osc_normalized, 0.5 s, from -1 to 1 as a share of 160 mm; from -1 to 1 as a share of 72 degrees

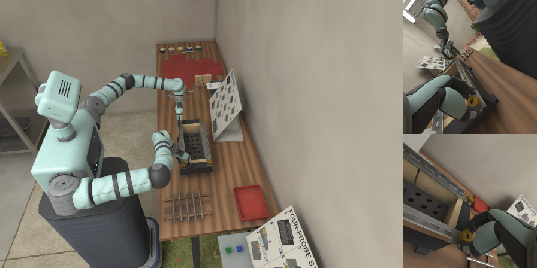R 445 70 995, 0 0 -100, 93 -35 -1, 21, tips 14 22 104, 20 56 105, 6 57 105. L 446 409 996, 0 0 -100, -3 100 0, 21, tips 15 -23 104, 20 -56 105, 5 -57 105. Base. Camera 428 -725 2026, 9 69 -72, 99 -13 0

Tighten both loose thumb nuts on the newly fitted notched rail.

[-0.003, -0.005, -0.004, -0.001, 0.004, 0.531, 0.32, 0.000, -0.030, -0.003, 0.000, 0.019, 0.000, 0.003, 0.023, 0.001, -0.002, 0.001, -0.002, 0.005, -0.004, 0.533, 0.32, 0.002, 0.023, 0.001, 0.002, -0.025, 0.003, 0.000, -0.023, 0.002, 0.000, 0.000, 0.000]
